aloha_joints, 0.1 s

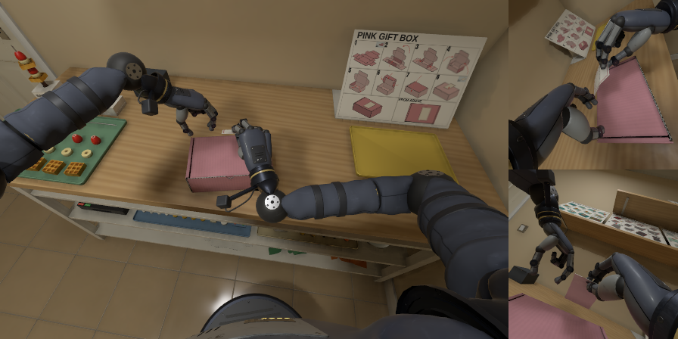R joints 50 32 -92 114 -54 -78 108, 550 -27 179, 88 22 -42, 44 -4 90, 0, tips 15 43 124, 23 54 125, 6 54 125, -10 43 56, -22 42 51. L joints 75 33 -75 78 98 -60 -36, 607 77 156, 1 -4 -100, -28 96 -4, 44, tips 15 -18 124, 24 -76 125, 6 -76 125, -10 -40 66, -21 -39 60. Torso joints 721. Base. Head -8 54. Camera 123 -10 602, 58 -8 -81, -14 -99 0
[1.312, 0.569, -1.317, 1.356, 1.717, -1.051, -0.622, 0.45, 0.015, -0.018, 0.124, 0.024, -0.076, 0.125, 0.006, -0.076, 0.125, -0.010, -0.040, 0.066, -0.021, -0.039, 0.060, 0.878, 0.563, -1.611, 1.988, -0.949, -1.360, 1.879, 0.00, 0.015, 0.043, 0.124, 0.023, 0.054, 0.125, 0.006, 0.054, 0.125, -0.010, 0.043, 0.056, -0.022, 0.042, 0.051, 0.721, 0.000, 0.000, 0.000, -0.140, 0.944]

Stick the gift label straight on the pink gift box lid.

[1.314, 0.556, -1.316, 1.336, 1.721, -1.062, -0.645, 0.46, 0.015, -0.018, 0.124, 0.024, -0.077, 0.126, 0.006, -0.076, 0.125, -0.010, -0.040, 0.066, -0.020, -0.039, 0.060, 0.879, 0.555, -1.617, 1.984, -0.956, -1.352, 1.885, 0.00, 0.015, 0.056, 0.119, 0.022, 0.046, 0.122, 0.005, 0.045, 0.120, -0.010, 0.044, 0.056, -0.022, 0.042, 0.051, 0.721, 0.000, 0.000, 0.000, -0.141, 0.943]
